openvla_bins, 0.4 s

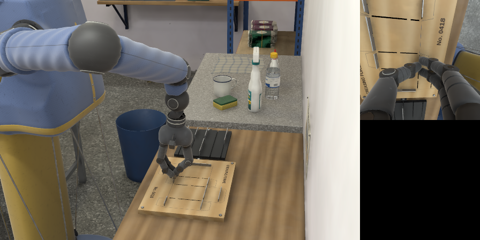R -19 169 1661, -4 89 46, -98 -13 17, 0, tips 0 -8 175, 15 6 177, -15 7 176. Base. Camera 936, -4 -90 -44

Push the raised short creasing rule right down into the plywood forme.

128 135 132 128 128 128 0 128 143 121 128 116 123 128 116 124 128 128 128
